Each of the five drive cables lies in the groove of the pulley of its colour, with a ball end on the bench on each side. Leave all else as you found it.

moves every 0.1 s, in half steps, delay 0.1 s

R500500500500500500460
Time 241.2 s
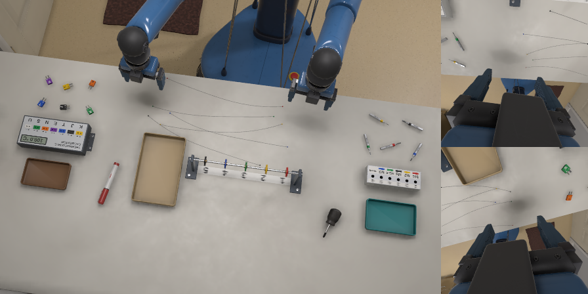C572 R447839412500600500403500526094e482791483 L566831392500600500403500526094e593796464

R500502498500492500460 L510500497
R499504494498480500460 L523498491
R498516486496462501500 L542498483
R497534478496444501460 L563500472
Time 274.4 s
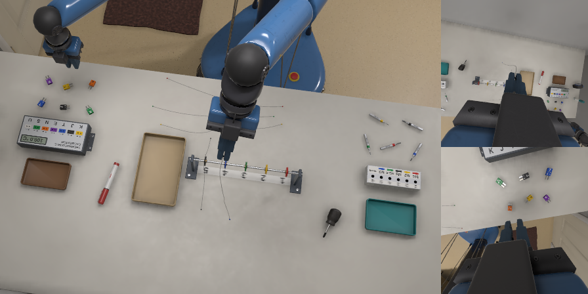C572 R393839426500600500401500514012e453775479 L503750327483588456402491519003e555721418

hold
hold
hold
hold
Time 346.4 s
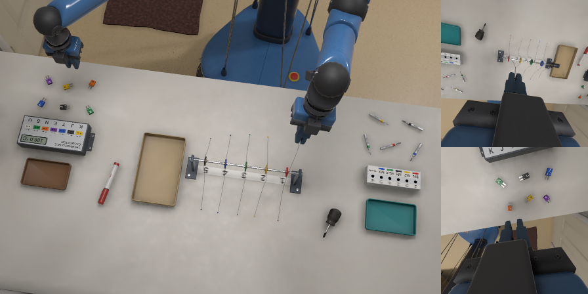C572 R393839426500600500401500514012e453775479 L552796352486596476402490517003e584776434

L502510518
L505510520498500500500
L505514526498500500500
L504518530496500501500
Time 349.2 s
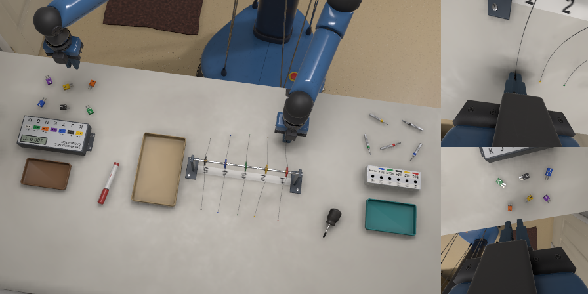C572 R393839426500600500401500514012e453775479 L556876379499600492401500514003e587790453

hold
L500500500
hold
hold
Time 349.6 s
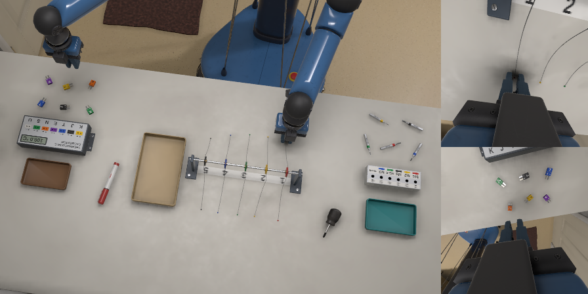C572 R393839426500600500401500514012e453775479 L556876379499600492401500514013e587789452

hold
hold
hold
hold
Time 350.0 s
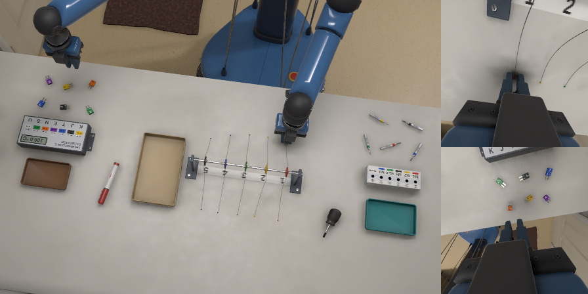C572 R393839426500600500401500514012e453775479 L556876379499600492401500514013e587789452

hold
hold
hold
R500500500500500500540 L502478502
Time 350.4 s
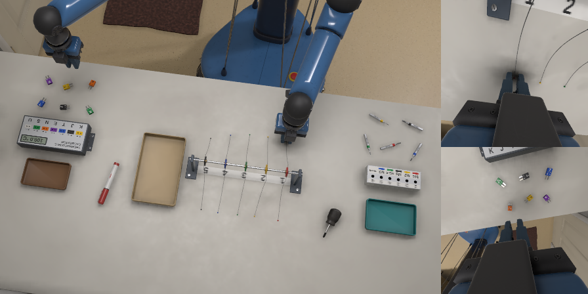C572 R393839426500600500401500514012e453775479 L556876379499600492401500514013e587789452

R500500500500500500540 L503454506500500500540
R500498502500500500540 L503436522500500500540
R500498502500500500540 L505424540500500500540
R500498502500500500540 L507418558500500500540
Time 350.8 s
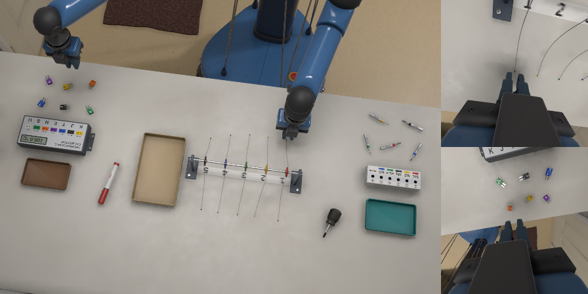C572 R393839426500600500401500514013e453775479 L556867381499600492401500514013e589792458

R500498500500500500540 L509420569502500500540
R500498500500500500540 L511430573502500500540
R500500500500500500540 L511442569502500500540
R500500500500500500534 L509460555502500500540
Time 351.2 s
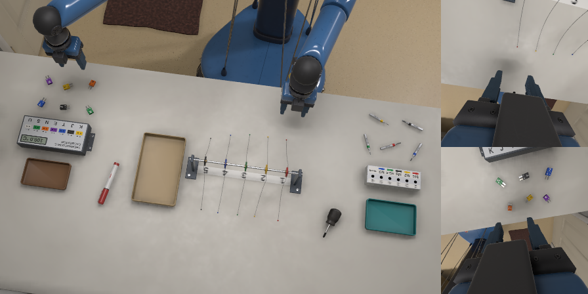C572 R393839426500600500401500514059e452775479 L558850395498600491401500514053e594798472

L505474538
L502488518
L501496506
hold
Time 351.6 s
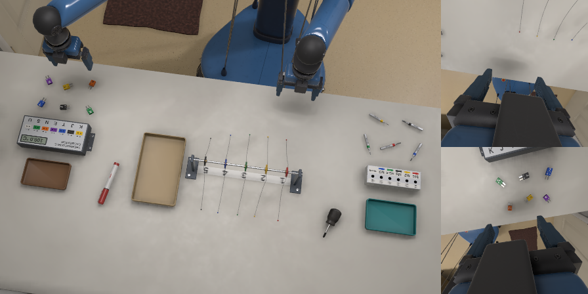C572 R393839426500600500401500514093e452775479 L559843404498600492401500514093e597800478

hold
L500500500
hold
hold
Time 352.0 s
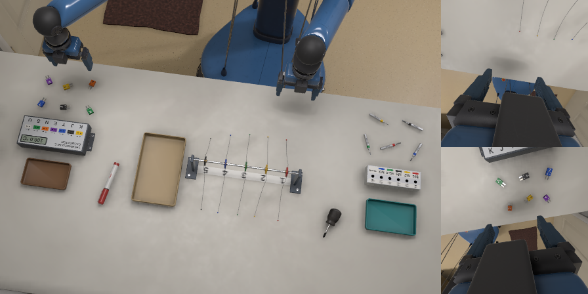C572 R393839426500600500401500514093e452775479 L559843404499600492401500514093e597800478

hold
hold
hold
hold
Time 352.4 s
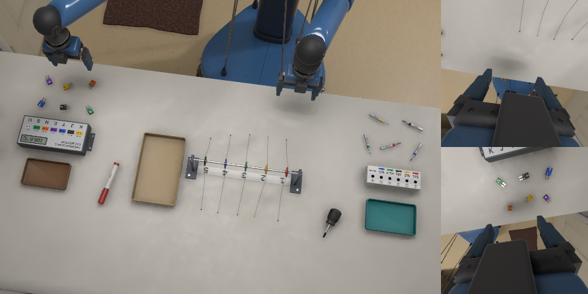C572 R393839426500600500401500514093e452775479 L559843404499600492401500514093e597799478

hold
hold
hold
hold
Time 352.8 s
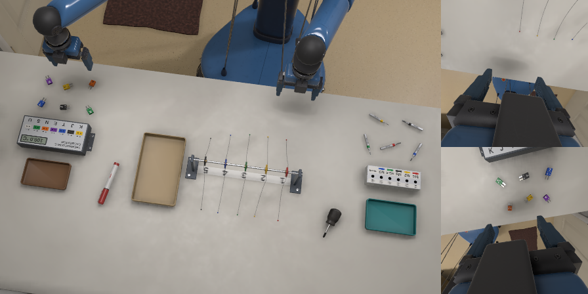C572 R393839426500600500401500514093e452775479 L559843404499600492401500514093e597799478

done
